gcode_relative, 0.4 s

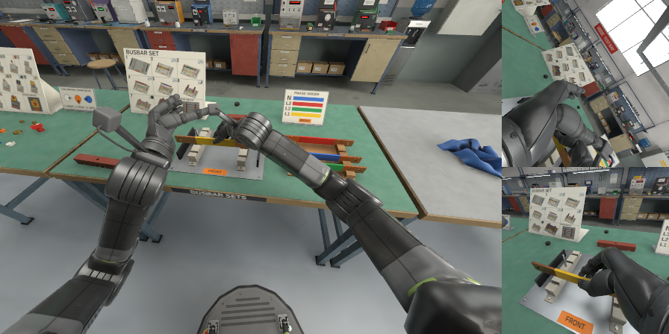R 594 86 112, 18 62 -76, 98 -13 12, 1, tips 15 38 125, 22 54 126, 4 53 125, -13 52 122, -28 50 110. L 515 120 279, 74 -67 8, -67 -74 6, 96, tips 15 12 123, 21 -106 124, 4 -106 125, -13 -107 122, -28 -104 102. Base. Camera 119 -3 480, 67 -5 -74, -6 -100 1

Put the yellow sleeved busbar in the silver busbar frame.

T1 G91 G1 X0.3 Y2.7 Z-24.1 A0.0 B0.0 C0.0 S0.0
T2 G91 G1 X0.1 Y-0.4 Z0.0
